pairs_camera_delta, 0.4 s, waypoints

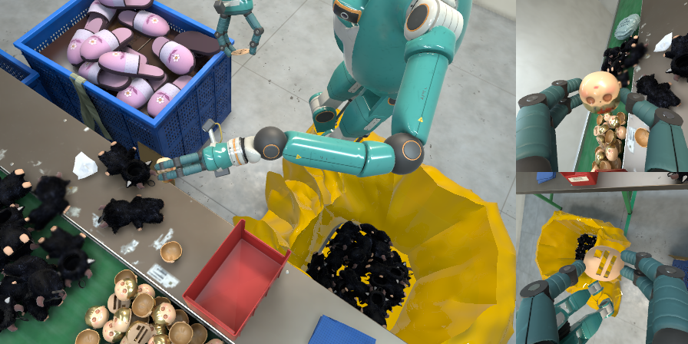R -42 -315 1052, 12 86 50, -91 -11 41, 45, tips 0 -30 144, 12 32 146, -12 31 146. L -199 -5 901, -96 24 14, 12 -10 99, 44, tips 0 29 145, 12 -32 146, -12 -31 146. Camera 1824, 6 -48 -87

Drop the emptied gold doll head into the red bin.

R: position x=-2 y=+6 z=-2 rotation rx=+12.2 ry=+5.9 rz=+6.6 grip=-15 thumb thumb_x=+0 thumb_y=+40 thumb_z=-19 index index_x=+0 index_y=-35 index_z=-13 middle middle_x=+0 middle_y=-34 middle_z=-12 | L: position x=+35 y=+59 z=-32 rotation rx=-3.2 ry=+3.0 rz=-16.7 grip=-15 thumb thumb_x=+0 thumb_y=-39 thumb_z=-19 index index_x=+0 index_y=+36 index_z=-14 middle middle_x=+0 middle_y=+33 middle_z=-12
